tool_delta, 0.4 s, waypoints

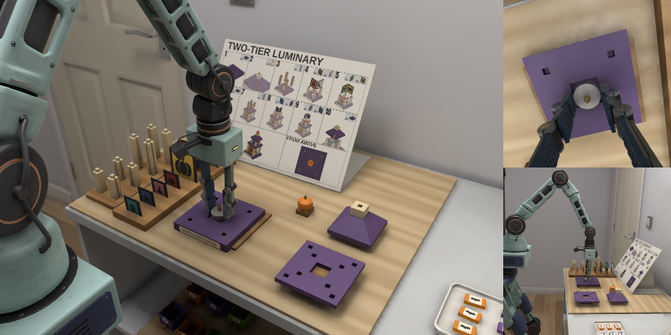R -84 591 810, -1 100 1, -83 -1 56, 35. Base. Camera 1447, -1 53 85, 100 3 0

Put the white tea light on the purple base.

R500500503501501500521 B500500500
